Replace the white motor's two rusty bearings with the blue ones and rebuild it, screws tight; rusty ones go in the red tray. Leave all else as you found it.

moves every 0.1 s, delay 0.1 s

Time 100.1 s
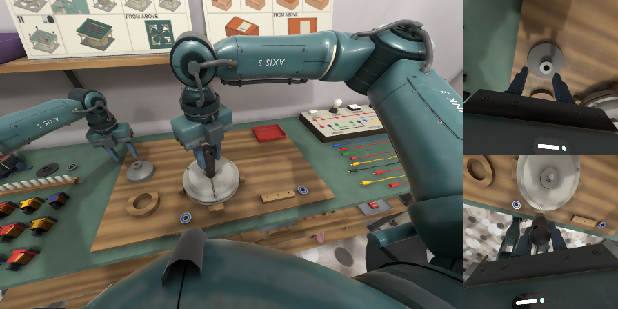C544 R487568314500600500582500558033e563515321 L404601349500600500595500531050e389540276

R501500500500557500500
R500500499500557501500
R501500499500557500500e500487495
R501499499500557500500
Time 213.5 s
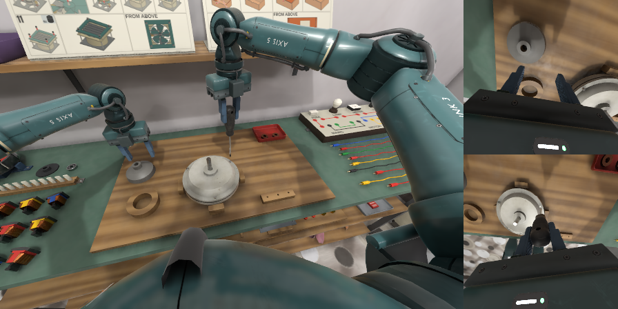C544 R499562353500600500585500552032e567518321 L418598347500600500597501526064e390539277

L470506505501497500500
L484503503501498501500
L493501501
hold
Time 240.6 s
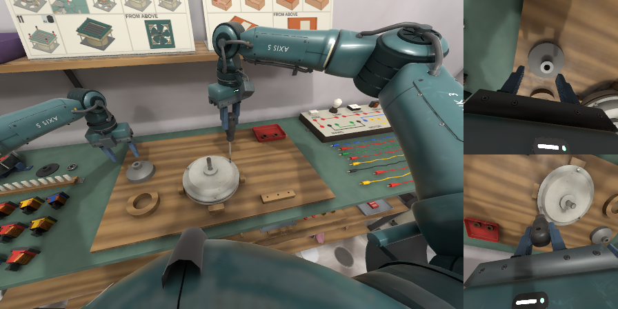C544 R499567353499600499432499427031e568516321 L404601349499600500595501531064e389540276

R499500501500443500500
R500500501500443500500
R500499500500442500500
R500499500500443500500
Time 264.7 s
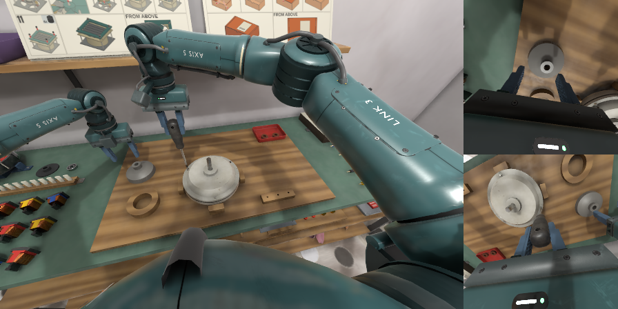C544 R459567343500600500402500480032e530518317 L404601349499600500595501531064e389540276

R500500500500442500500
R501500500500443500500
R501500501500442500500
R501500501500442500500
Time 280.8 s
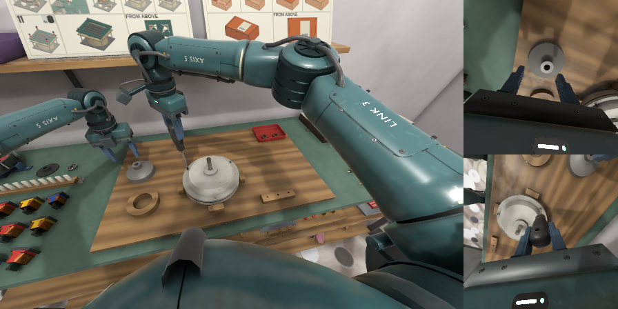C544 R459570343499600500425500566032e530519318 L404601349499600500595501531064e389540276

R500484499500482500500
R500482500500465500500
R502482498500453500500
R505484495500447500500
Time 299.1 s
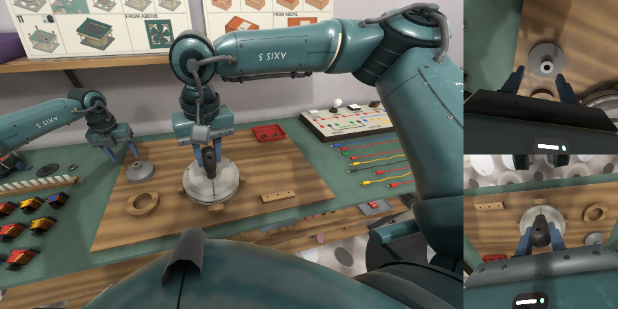C544 R487567313499600499411499455031e563511320 L404601349499600500595501531064e389540276

R500500500500442500500e499509503
R500500500500443500500
R501500501501443500500
R501500501500442500500
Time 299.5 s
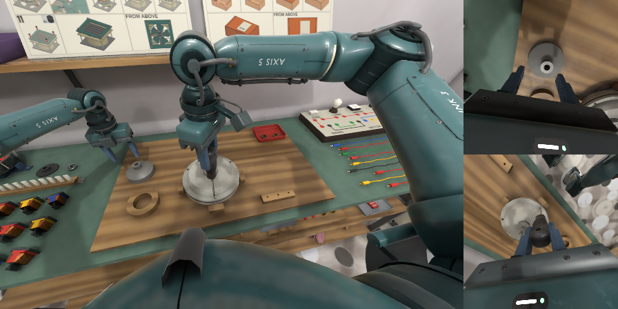C544 R487567313500600499475499403031e563516321 L404601349499600500595501531064e389540276

R500500501500442500500
R500500501500442500500
R500500500500442500500e499505501
R500500500500443500500
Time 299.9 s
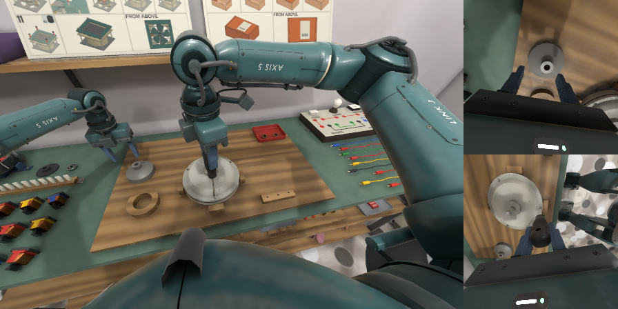C544 R488567314500600499557499418031e562521322 L404601349499600500595501531064e389540276

R499499501500442500500
R499500501500442500500
R500500500500443500500
R499500500500443500500
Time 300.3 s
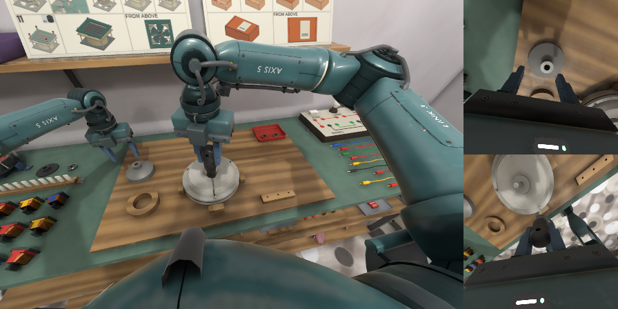C544 R487567314500600500599500489031e562524323 L404601349499600500595501531064e389540276

R499500500500443500500
R499500500500442500500
R500501500500447500500
R500505500500466500500
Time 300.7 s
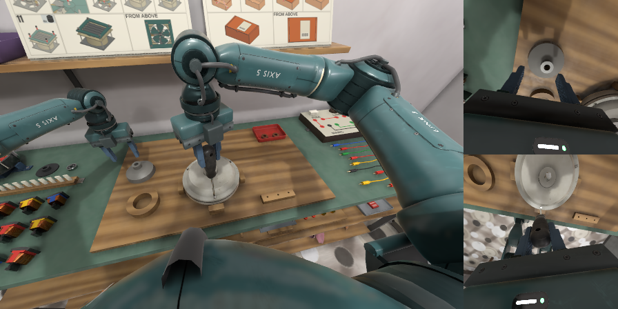C544 R487567314499600499573501568031e561527324 L404601349499600500595501531064e389540276

R499509500500492500500
R500508500500522500500e502499500
R501503500500545500500e502493499
R501501500500555500500
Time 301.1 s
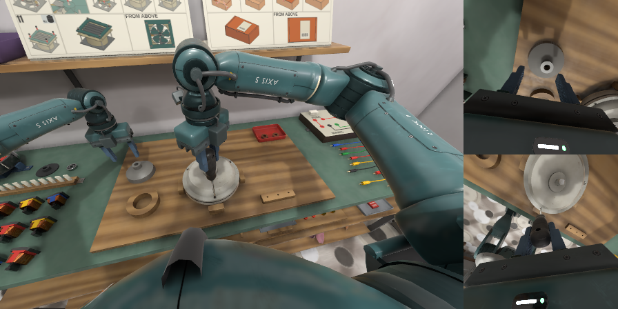C544 R487570314499600500562501578032e561529324 L404601349499600500595501531064e389540276

R501501500499558500500
R501501500499558500500
R501501499500557500500
R500501499500557500500
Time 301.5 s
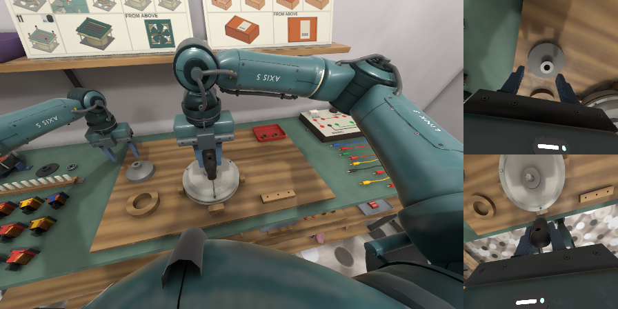C544 R487570314500600500600500506031e562526323 L404601349499600500595501531064e389540276

R500501499499557500500e503492499
R500501499499558500500
R500501499500558500500
R500501499500557500500
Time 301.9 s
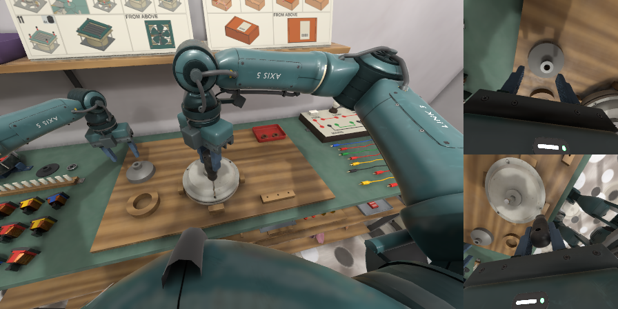C544 R488570314500600500570499429031e562523323 L404601349499600500595501531064e389540276

R500501499499558501500
R500501499500558501500e503492498
R499501499500557500500
R498501499500557500500
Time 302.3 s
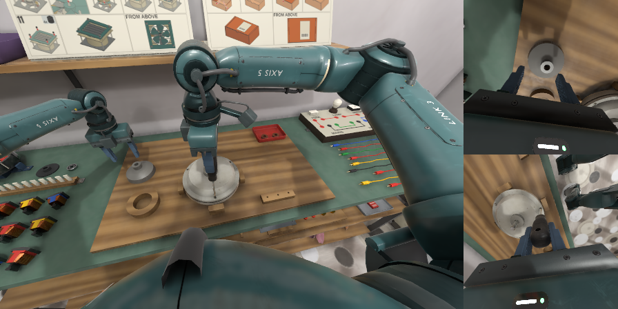C544 R488570313500600499492499400031e563520322 L404601349499600500595501531064e389540276

R499501500500558500500e501489497
R499501500500557501500
R499501500500557501500
R499501500500557500500
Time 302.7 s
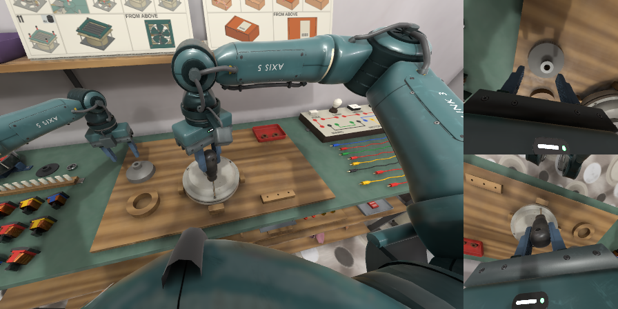C544 R487570313500600499419499441031e563515321 L404601349499600500595501531064e389540276

R499501501500558500500
R499501501500558500500e500487496
R499501501500553500500
R500501500500533500500
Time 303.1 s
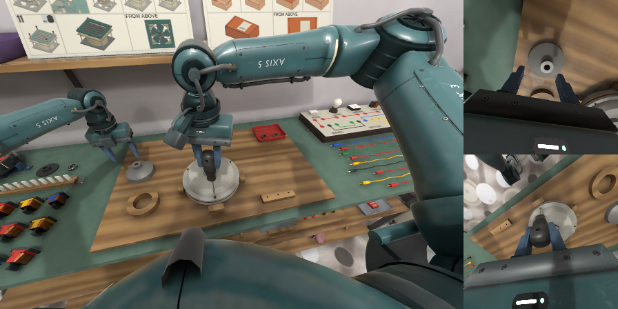C544 R487570313500600499403500522031e563511320 L404601349499600500595501531064e389540276

R500501500500512500500
hold
hold
R500496500
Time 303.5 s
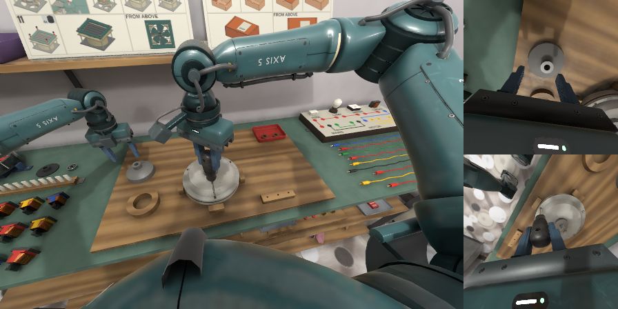C544 R487570313499600499413500550031e563509319 L404601349499600500595501531064e389540276

R500491500500496500500
R500492500500476500500
R500496500500455500500
R501499500500444500500
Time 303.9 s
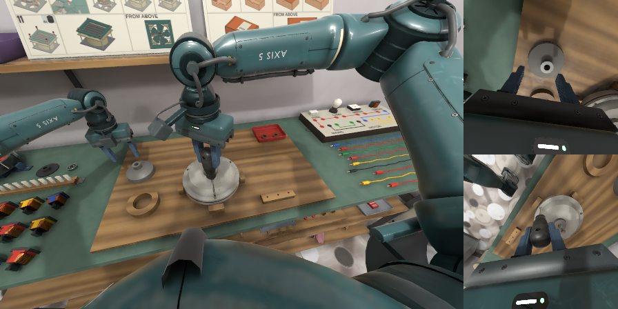C544 R487568313499600499407500537031e563509319 L404601349499600500595501531064e389540276

R501500500500443500500
R501500499500443500500
R500500500500443501500
R500500500500443501500e500508502
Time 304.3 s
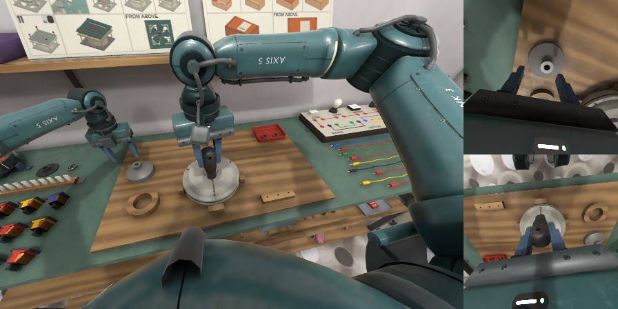C544 R487567313500600499410500456031e563514321 L404601349499600500595501531064e389540276

R501500500500443500500
R501500500500443500500
R500500501500442500500
R500500501500442500500
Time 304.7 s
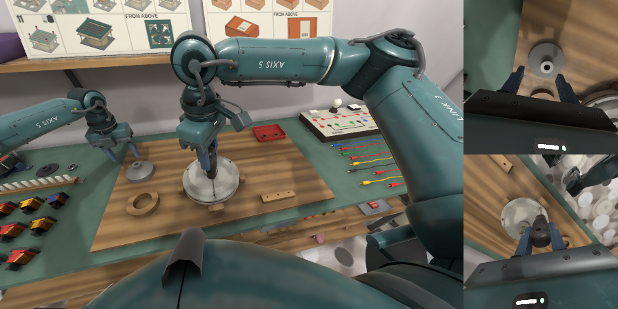C544 R488567313500600499475499403031e563518322 L404601349499600500595501531064e389540276

R500500500500443500500
R500500500500443500500
R500500501500442500500
R500500501500443500500e500505501
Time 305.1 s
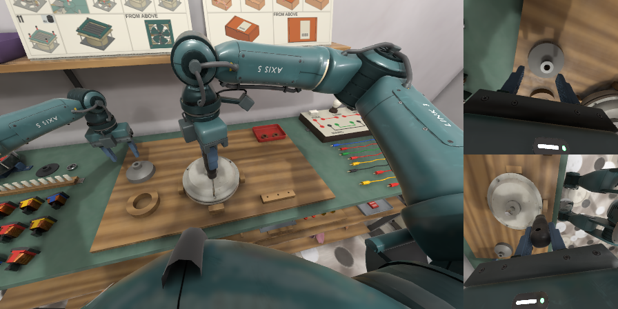C544 R488567313500600499557499418031e562523323 L404601349499600500595501531064e389540276

R500499501500443500500
R500499501500443500500
R499500500500443500500
R499500500500442500500
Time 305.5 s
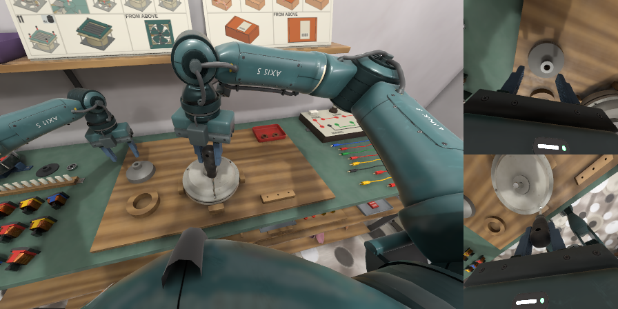C544 R488567314500600499599500488031e562526323 L404601349499600500595501531064e389540276

R499500500500442500500e500494499
R499500500500442500500
R499500500500446500500e501499500
R500506499500467500500
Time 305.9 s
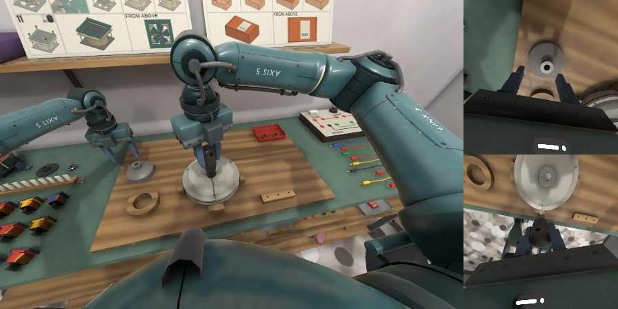C544 R487567314500600500573501568031e561525323 L404601349499600500595501531064e389540276

R500510500500491500500
R500508500500521500500
R501503500500545500500
R501502500500556500500
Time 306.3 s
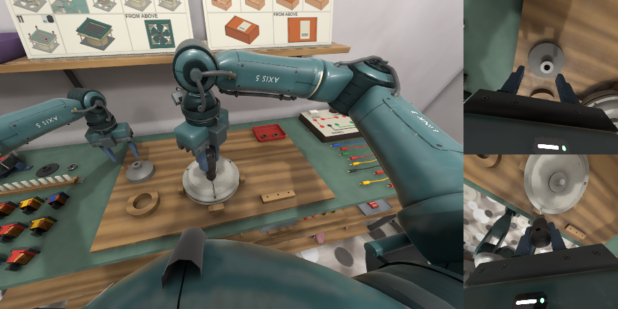C544 R487570314499600500561500579032e561527324 L404601349499600500595501531064e389540276

R501502500499559500500
R501502500499559500500e503493499
R501502499499558500500
R501502499500558500500
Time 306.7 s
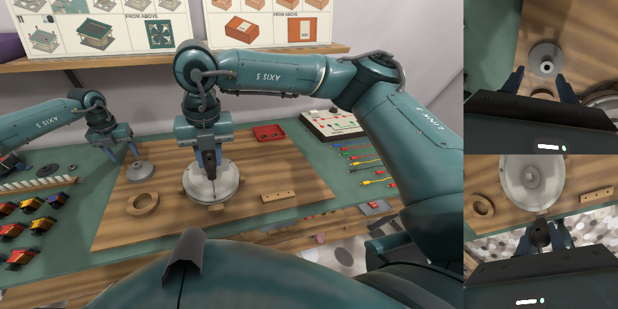C544 R487570314500600500600500507031e562524323 L404601349499600500595501531064e389540276

R500502499499558500500
R500502499499558500500e502491498
R500502499499558500500
R500502498500559500500
